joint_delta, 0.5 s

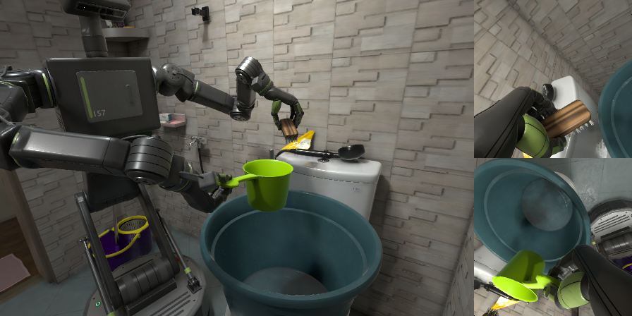R joints 79 15 -93 63 -48 61 -74, 513 105 905, -27 96 -6, -2 -7 -100, 4, tips 15 35 125, 21 53 126, 4 54 125, -13 48 122, -28 50 109. L joints 25 60 -5 125 27 -115 59, 413 451 970, 0 16 -99, -67 -73 -12, 36, tips 15 -21 124, 21 -72 125, 3 -72 125, -12 -70 122, -27 -68 109. Torso joints 377. Camera 939 -212 1153, -73 60 -33, 65 76 -5

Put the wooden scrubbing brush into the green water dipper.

R491506508504503492485496t505533484i498473486m500497499r501498499l500500500 L717505266522578544360485t499466489i500521494m500509497r500506498l500500500
